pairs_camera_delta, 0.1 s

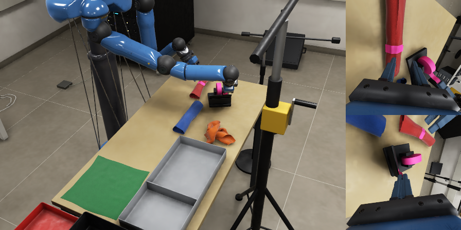R 279 -135 1865, 4 25 97, -4 -97 26, 1. L 147 -217 2054, 52 80 31, 72 -22 -66, 40. Base. Camera 1165, -6 -80 -60

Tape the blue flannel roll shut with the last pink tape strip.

R: position x=-1 y=-8 z=+6 rotation rx=+0.1 ry=+0.0 rz=+0.0 grip=-1 | L: position x=+0 y=+0 z=+0 | base forward=+0 left=+0 turn_left=+0.0
